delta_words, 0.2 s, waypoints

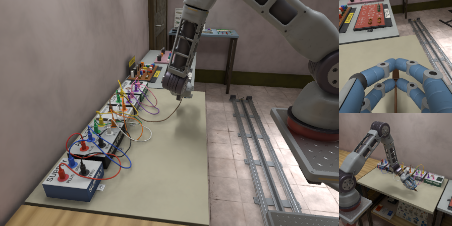R 76 430 958, 20 53 83, 97 4 -25, 0, tips 19 -4 146, 18 6 147, -18 8 147, -18 -8 147. Base. Camera 514, 1 49 87, 100 -2 0

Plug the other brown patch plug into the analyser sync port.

R left 21 up 36 away 10 tipnear 6 cw 4 tipleft 5 open 1t500516491i500475486m500475486r500525486 B500500500
